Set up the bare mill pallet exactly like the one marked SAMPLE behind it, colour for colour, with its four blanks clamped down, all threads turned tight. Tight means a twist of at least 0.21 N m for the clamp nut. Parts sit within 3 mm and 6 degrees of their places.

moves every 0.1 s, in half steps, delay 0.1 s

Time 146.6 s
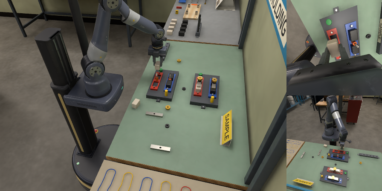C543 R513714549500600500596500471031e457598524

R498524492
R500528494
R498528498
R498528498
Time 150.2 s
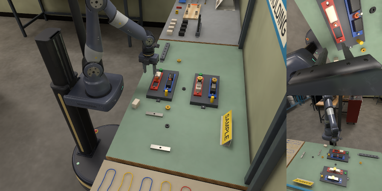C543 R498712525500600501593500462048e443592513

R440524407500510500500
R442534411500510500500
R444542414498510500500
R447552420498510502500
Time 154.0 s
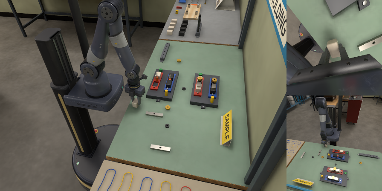C543 R478739493500600500588500453031e461599497

R538444548500492500500
R547444560500490500500
R553450566502488500500
R555456568502488500500
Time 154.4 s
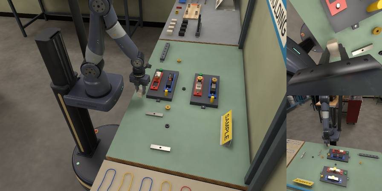C543 R487728504500600499591500459031e450594506

R557462571502488500500
R559468573502488500500
R561478573502490500500
R555496566502492500500
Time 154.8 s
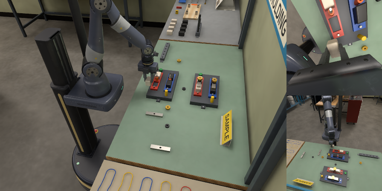C543 R499720520500600499595500467031e449593512

R548514556502492500500
R529524535
R511526515500498498500
R502516502
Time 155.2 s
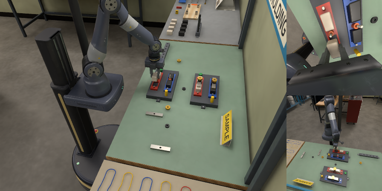C543 R508723530499600500596500472031e457597517

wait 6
R498498498
hold
hold
hold
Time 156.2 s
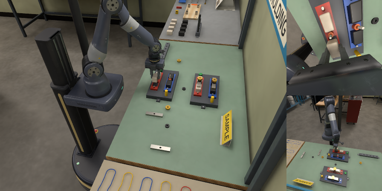C543 R508725530500600500596500472031e459598518

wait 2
R500510500
R500522500502500502500
R500528500
R500526498
R498518498
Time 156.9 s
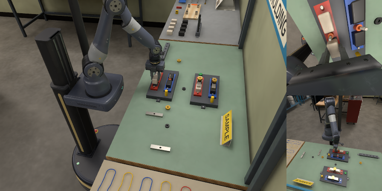C543 R508729530499600500596501472031e463600518

R498512500
R498508500
R498508498
R498510498
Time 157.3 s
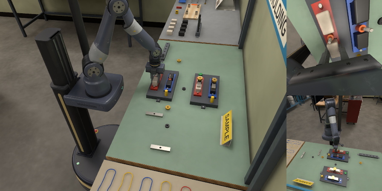C543 R508733530499600500596501472031e466601519

R498510500
R498508500
R500508498
R500504498
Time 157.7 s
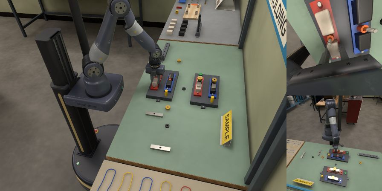C543 R508735530499600500596501472031e468602520

hold
hold
R498500500500500500510
R498500500500500500509
hold
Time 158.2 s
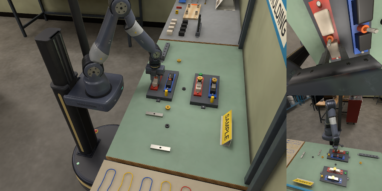C543 R508735530499600500596501472034e468603520

R500500498
R500490498
R498474498
R498468498
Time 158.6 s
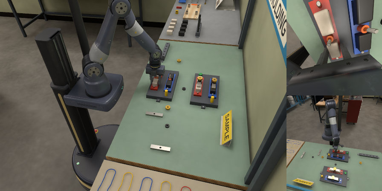C543 R508735530499600500596501472040e468602520

R498478498
R498480490500496500500
R497468474500490498500
R498462446500482498500
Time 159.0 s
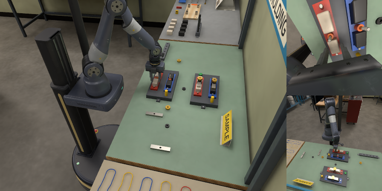C543 R508729530499600500596501473040e463600518

R498466418500474500500
R498474400498468500497
R497482394498462500500
R496488396498460500500
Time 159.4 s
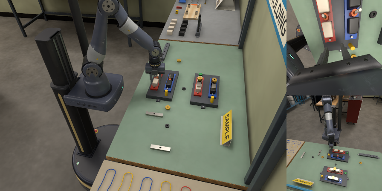C543 R508722514500600501600500491037e457596510

R499492394498460500500
R499496394498458500500
R497498394498456502500
R497500394498454502500
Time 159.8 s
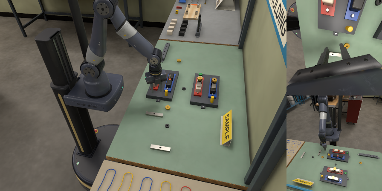C543 R508720488500600501596499526037e456596499

R497504392498452500500
R499506394498454500500
R498506396498454500500
R499508394498454500500
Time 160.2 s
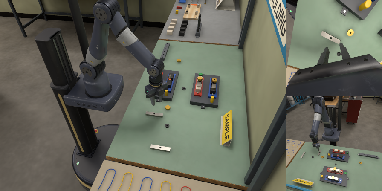C543 R508721468500600501584499554037e457598491

R499510392498456500500
R498512396498458500500
R497516394498458500500
R498518396498460500500
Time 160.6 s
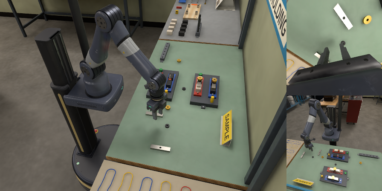C543 R508723445500600501561499579037e460603479

R498522398498462502500
R498528404498466502500
R498536414498470500500
R497536432498478498500
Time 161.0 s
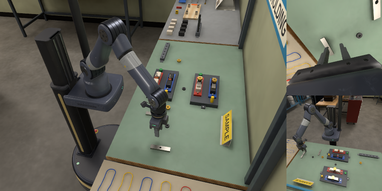C543 R508728422500600501536499593037e464611466

R498532460498488500500
R501522486
R500510496
hold
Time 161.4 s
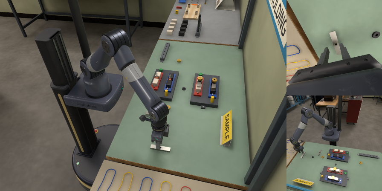C543 R508735412500600501525500597037e466618458

hold
hold
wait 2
R500498504
hold
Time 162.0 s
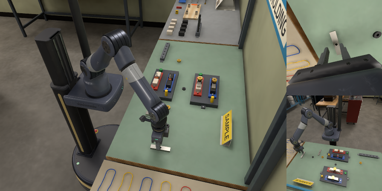C543 R508736412500600500526500597037e467619458

hold
R498500502
hold
R500502502
R504518504500498498500
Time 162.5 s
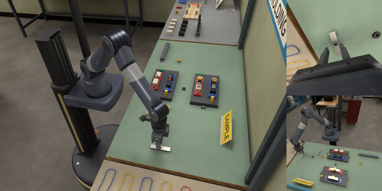C543 R508736413500600500526500597037e467618458

R508534508
R506532508
R502524504
R498518500
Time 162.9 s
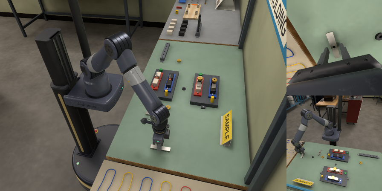C543 R509742414500600500525500597037e469621457

R498516500
R500512500
R500508500
hold
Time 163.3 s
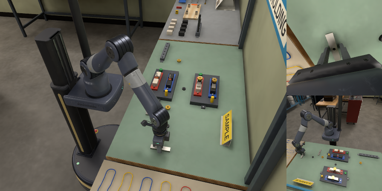C543 R509745414500600500525500597037e470623456

R498500502
R498498502500500500475
hold
hold
hold
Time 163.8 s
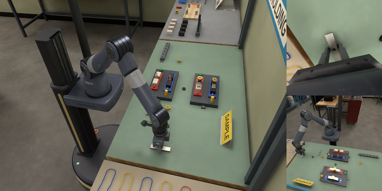C543 R509746414500600500525500597029e470624456

hold
hold
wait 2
R501482512500494500500
R505462526500488500500
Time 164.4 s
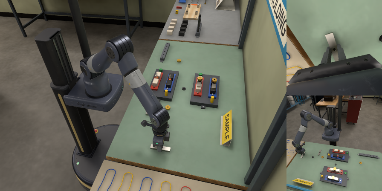C543 R509746414500600500524500597022e470624456

R512448555498480500500
R517444581500472500500
R520446595500466500500
R520454599500466500500
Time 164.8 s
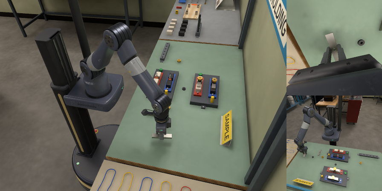C543 R512735428500600500507500600022e469615465

R522460603500462500500
R522462605502460500500
R522466605502458500500
R522468603500456500500
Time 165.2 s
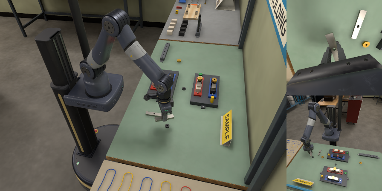C543 R517726450500600500478500597022e467607479

R522470603500456500500
R523470607502456500500
R523474607502456500500
R524476605500456500500
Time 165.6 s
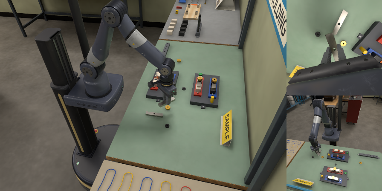C543 R522720473500600500447500585022e465602492

R523476607500456500500
R523478607502456500500
R523482607502458500500
R523484607500460500500
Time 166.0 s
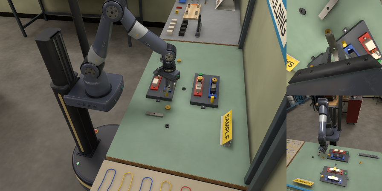C543 R527716497500600500422500563022e464600502

R523488607500462500500
R523494607502464500500
R524504601502470500500
R520512593502474500500
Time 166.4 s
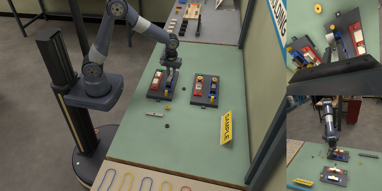C543 R533715523500600500407500536022e468602514

R513520567500482498500
R507522532500492498500
R502514510
hold
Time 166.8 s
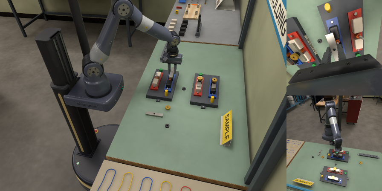C543 R535719532500600499404500528022e471604519

R498498498
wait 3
R498498496
hold
hold
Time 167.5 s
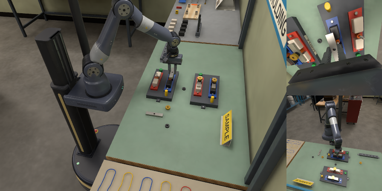C543 R535719532500600500404500528022e472605519

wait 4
R490498502502500502500
R484500503
R484502505
R488504503
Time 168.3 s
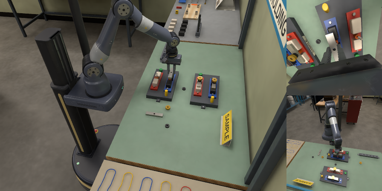C543 R533720533499600500404499528022e471604519

R492506502
R496506500
R498508498
R498508498
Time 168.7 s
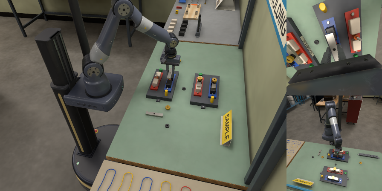C543 R532722533499600500404499528022e471605519

R498512498
R498514500
R498520500
R498524498
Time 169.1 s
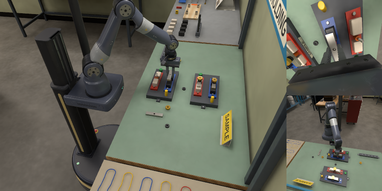C543 R532725533499600500404499528022e473606520

R498524498
R498518498
hold
R498500500
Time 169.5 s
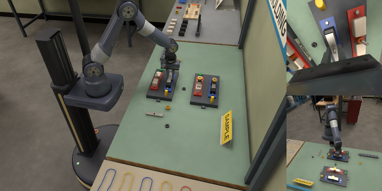C543 R532730533499600500404499528022e476608520

hold
hold
R498500498500500500510
R498500498500500500508
hold
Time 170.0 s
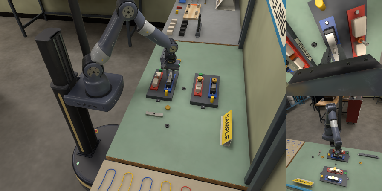C543 R532730533499600500404499528028e476608520

hold
R498496500
R498482500
R500462498500502500500
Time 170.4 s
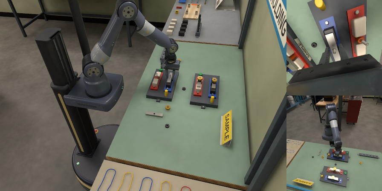C543 R531729533499600500404499528030e476608520

R506442494500514500500
R516434489500530498505
R539454480500544498500
R559488473500554500505
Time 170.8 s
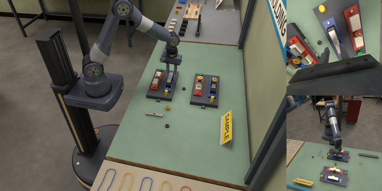C543 R535717532500600500410500543035e471604519

R565524469500564500500
R563548469500568500500
R551564476500564500500
R539572482500556498500
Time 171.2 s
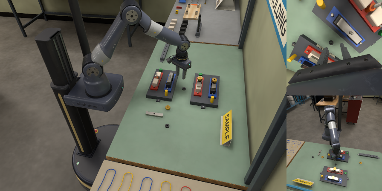C543 R549724526499600500439500580040e481611517

R520558489500536498500
R506538494500516498500
R500518498
hold
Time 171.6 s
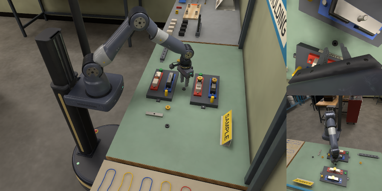C543 R553735524500600500460500591040e490620516

hold
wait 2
R500514504
R500530506
R500538504
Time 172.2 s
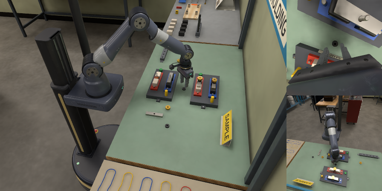C543 R553737524500600500459500591040e490621517

R498536500
R498528500
R498516500
R498506498
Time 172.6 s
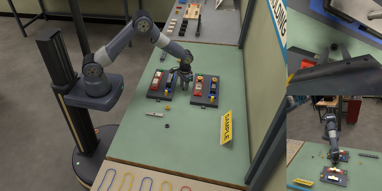C543 R553745525500600500459500591040e494626517

hold
hold
R498498500502500500474
hold
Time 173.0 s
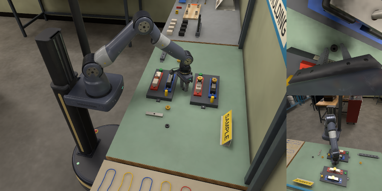C543 R553746525500600500459500591040e494626517

hold
hold
hold
hold
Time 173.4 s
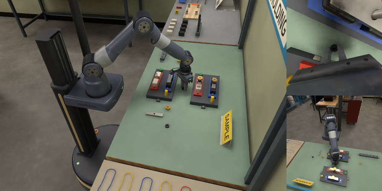C543 R553746525500600500459500591023e494626517

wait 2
R496482500500504500500
R492462500500510500500
R482438505500520500500
R472422509500530500500
R461414512500534500500
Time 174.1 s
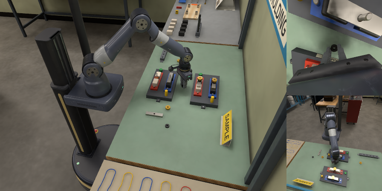C543 R552738525500600500467500594023e490621517

R453416516500538500500
R445422520500538500500
R441428521500536500500
R445446520502528502500
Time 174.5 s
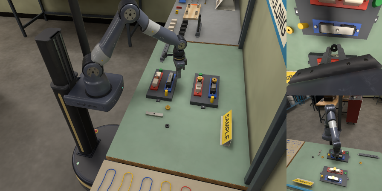C543 R542721529501600500494500600023e477608518

R451466518502520502500
R466492511
R482510505500504500500
R494510502
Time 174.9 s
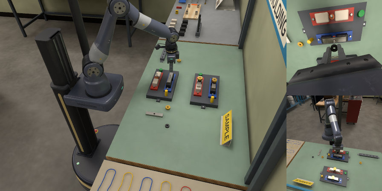C543 R532713533500600500510500600023e467602518

hold
hold
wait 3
R498510500
R498522500
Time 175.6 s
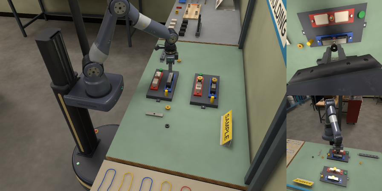C543 R532715533500600500511500599023e467602518

R498528500
R500524498
R498518498
R498512498500500500500
